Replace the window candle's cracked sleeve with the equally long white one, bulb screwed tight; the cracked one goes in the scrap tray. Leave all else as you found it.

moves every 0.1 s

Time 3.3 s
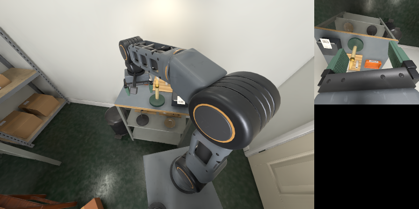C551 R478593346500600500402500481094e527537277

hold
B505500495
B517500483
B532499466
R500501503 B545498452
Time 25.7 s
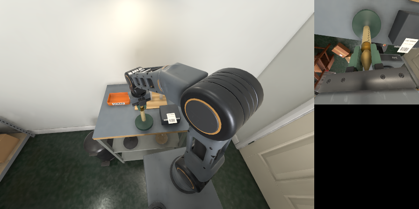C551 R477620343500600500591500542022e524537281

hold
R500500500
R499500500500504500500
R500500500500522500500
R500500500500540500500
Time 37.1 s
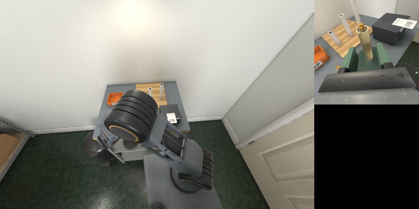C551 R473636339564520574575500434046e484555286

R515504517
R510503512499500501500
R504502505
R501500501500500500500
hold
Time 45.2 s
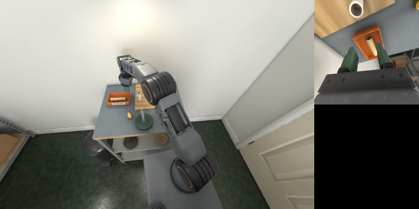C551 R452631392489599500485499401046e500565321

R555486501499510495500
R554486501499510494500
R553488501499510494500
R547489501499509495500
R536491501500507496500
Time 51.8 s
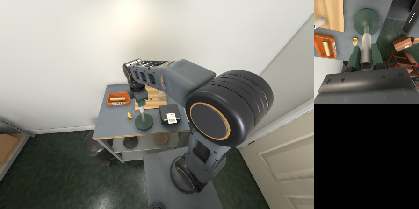C551 R477612343500600500547500412025e525537278

R500529500
R500535500
R501536499
R501533499
R500528500
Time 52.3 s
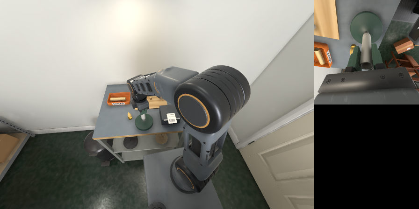C551 R477631343500600500547500412025e521538284

R500519500
R500512499500500500521
R500505499
hold
hold
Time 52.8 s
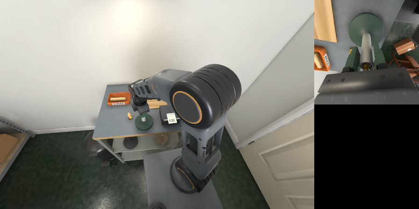C551 R477636343500600500547500412032e519539286

hold
hold
hold
hold
R500480501500498500500
R498463502500495500500
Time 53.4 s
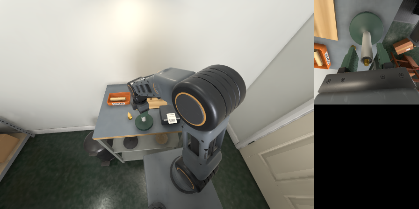C551 R477633343500600500548500412046e520539285

R486466505500491500500
R471482510499487500500
R459500514499484500500
R456514515500483500500
R462526513500482500500
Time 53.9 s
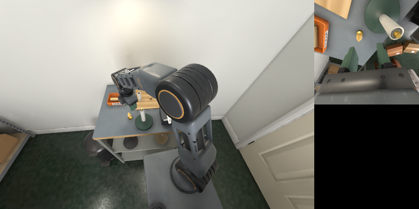C551 R461625348501600499569499427046e512542291

R472533510500482501500
R484535506500484501500
R492532502501487501500
R497520500501492501500
R500506500
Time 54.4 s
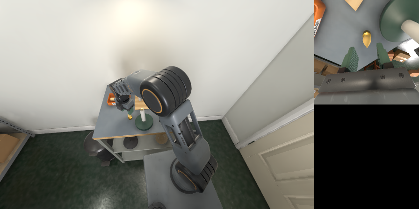C551 R452641351500600500585500448046e503548299

R501501500500500500500
hold
R500502500500499500500
R501511500500494500500
R501522500500489500500
R501527500500487500500
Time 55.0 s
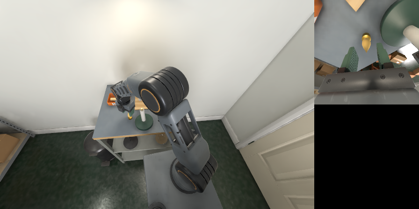C551 R453645351500600500588500453046e501550301

R501528500500487500500
R501524500500490500500
R500518500500494500500
R500509500
hold
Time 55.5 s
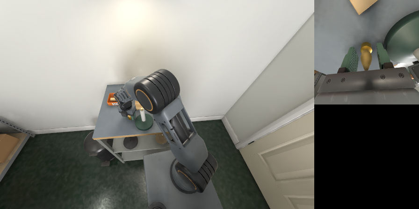C551 R453658352500600500595500470046e497554305

hold
R500500500500500500467
hold
hold
hold
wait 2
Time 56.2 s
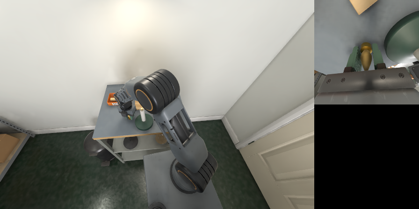C551 R453658352500600500595500470028e497554305

hold
hold
hold
hold
R500481500500495500500
R500461500500488500500
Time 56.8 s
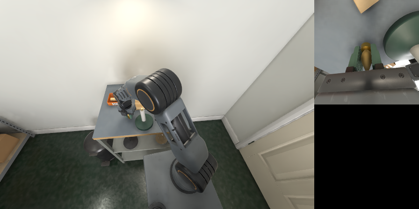C551 R453652351500600500597500475022e499553303

R500450500500485500500
R500449500500484500500
R504450499500483500500
R510452497500482500500
R517459495499482500500
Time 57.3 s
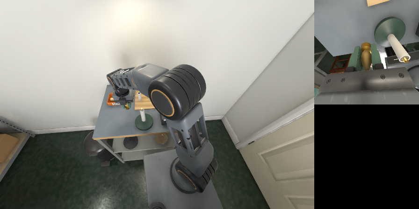C551 R455627351500600501600500504022e508544294

R524468492499482500500
R532477489500482500500
R537485487500483500500
R537493487500485499500
R532498489500489499500
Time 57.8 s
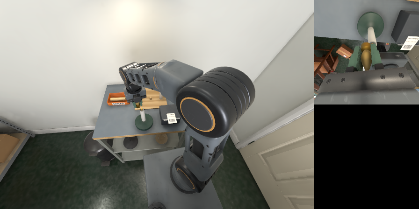C551 R474616344500600500592500538022e522538282

R518500494500494500500
hold
R500501500
hold
R500501500
R501505501
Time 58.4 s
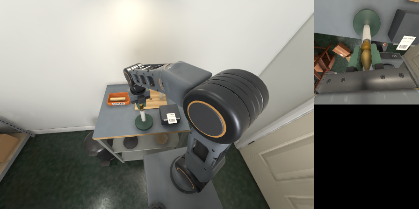C551 R477616343500600500591500541022e524537279

R501509501
R501509500
R500508500500504500500
R500505500500522500500
R500502500500541500500
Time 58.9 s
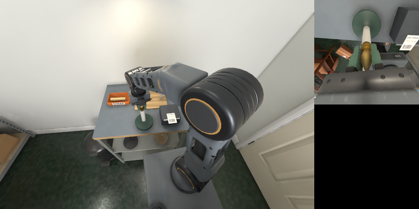C551 R477620343500600500596500528022e524537281

R501501500500549500500
R501501500500550500500
R501501500500551500500
R501501500500552500500
R500501500500552500500
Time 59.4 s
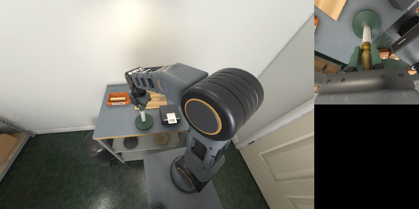C551 R477620343500600500578500438022e524537281

R500501500500551499500
R500501500500551500500
R500501500500551500500
R500501500500551500500
R500501500500551500500
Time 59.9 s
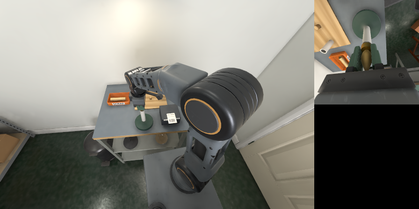C551 R477620343500600500491500400022e523537281

R500501501500550500500
R500501500500551500500
R500501500500551500500
R500501500500551500500
R500501500500551500500
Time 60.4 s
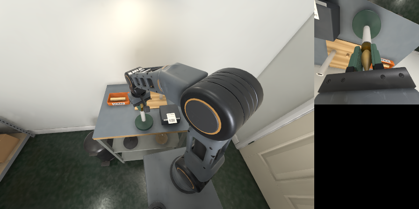C551 R477620343500600500418500443022e523537281

R500501501500551500500
R500501500500551500500
R500501500500551500500
R500501500500551499500
R500501500500550499500
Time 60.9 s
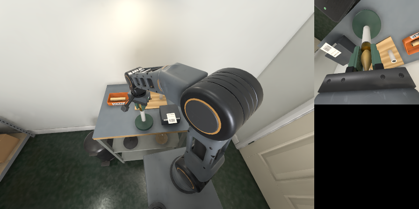C551 R477620343500600500410500544022e523537281

R500501500500551500500
R500501500500552500500
R500501500500552500500
R500501500500550500500
R500501500500551500500
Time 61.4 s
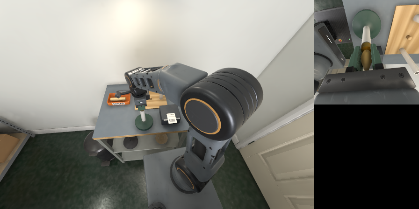C551 R477620343500600500486500599022e523537281

R500501500500551500500
R500501500500551500500
R500501500500547500500
R500501500500529500500
R500501500500510500500
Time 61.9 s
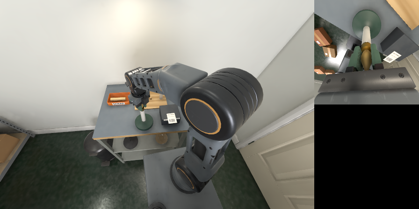C551 R477620343500600500564500576022e523537281

hold
hold
R500501500500500500510
R500501500500500500506
hold
hold
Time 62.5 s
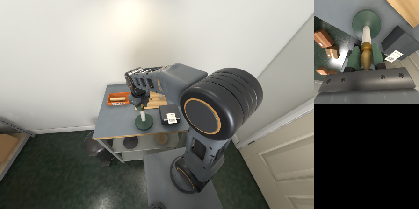C551 R477621343500600500566500575027e523537281

hold
hold
R500500500500487500500
R500500500500465500500
R500500500500450500500
R500500500500446500500
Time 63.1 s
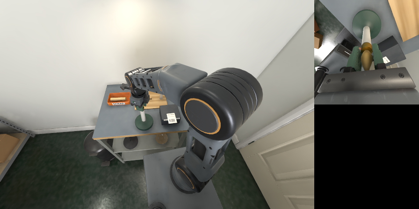C551 R477621343500600500526500597028e523537281

R500500500500446500500
R500500500500445500500
R500500500500445500500
R500499500499445500500
R500499500499445500500
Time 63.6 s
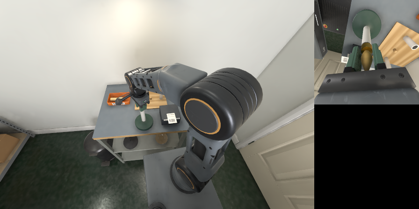C551 R477621343500600500438500578028e523537281

R500500501500446500500
R500500500500445500500
R500500500500445500500
R500500500500445500500
R501500500500445500500
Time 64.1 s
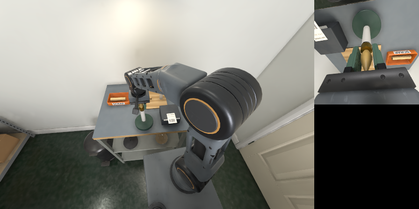C551 R477621343500600500401500485028e523537281

R500500500499445500500
R500500500499446500500
R500500500500446500500
R500499500500445501500
R500500500500445501500
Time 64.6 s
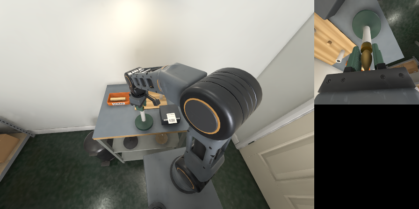C551 R477620343500600500473500404028e523537281

R500500500500445500500
R500500500500445500500
R500500500500445500500
R501500500500458500500
R500500500500480500500
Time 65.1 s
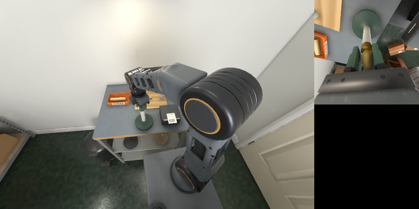C551 R477621343500600500564500423028e523537281

hold
hold
R500500500500500500485
hold
hold
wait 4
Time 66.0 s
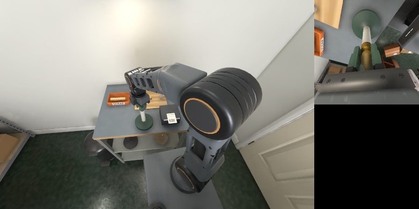C551 R477621343500600500568500426022e523537281

hold
hold
hold
R500499500500513500500
R500500500500535500500
R500500500500550500500
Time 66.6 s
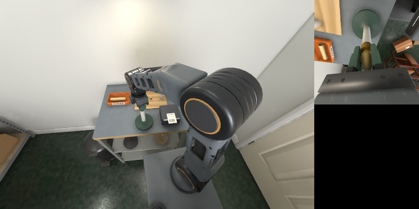C551 R477621343500600500547500412022e523537281

R500500500500554500500
R500500500500554500500
R500500500500555500500
R500500500500555499500
R500500500500555499500
